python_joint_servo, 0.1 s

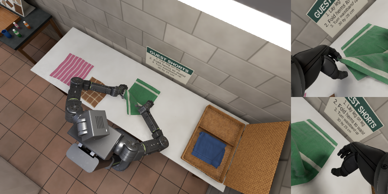R joints 35 34 -67 105 10 -72 68, 488 -102 173, 0 0 -100, 100 0 0, 43, tips 12 12 104, 18 67 105, 3 67 105, -10 68 102, -23 70 92. L joints 51 47 -89 107 17 -62 81, 488 161 174, 1 -1 -100, -100 0 -1, 43, tips 12 -11 105, 18 -68 105, 4 -67 105, -10 -68 102, -24 -69 92. Torso joints 935. Base. Camera 94 -281 1583, 30 16 -94, 54 -84 3
right.servo_j([0.604, 0.598, -1.177, 1.824, 0.183, -1.252, 1.186])
right.gripper.move(0.043)
right.move_thumb(0.012, 0.012, 0.104)
right.move_index(0.018, 0.067, 0.105)
right.move_middle(0.003, 0.067, 0.105)
right.move_ring(-0.010, 0.068, 0.102)
right.move_little(-0.023, 0.070, 0.092)
left.servo_j([0.897, 0.815, -1.549, 1.873, 0.291, -1.077, 1.422])
left.gripper.move(0.043)
left.move_thumb(0.012, -0.011, 0.105)
left.move_index(0.018, -0.068, 0.105)
left.move_middle(0.004, -0.067, 0.105)
left.move_ring(-0.010, -0.068, 0.102)
left.move_little(-0.024, -0.069, 0.092)
torso.move(0.935)
base.move(0.000, 0.000, 0.000)

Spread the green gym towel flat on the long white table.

right.servo_j([0.567, 0.596, -1.191, 1.853, 0.131, -1.270, 1.220])
right.move_little(-0.023, 0.069, 0.092)
left.servo_j([0.897, 0.816, -1.549, 1.874, 0.291, -1.076, 1.422])
left.move_middle(0.004, -0.068, 0.106)
left.move_little(-0.023, -0.069, 0.092)
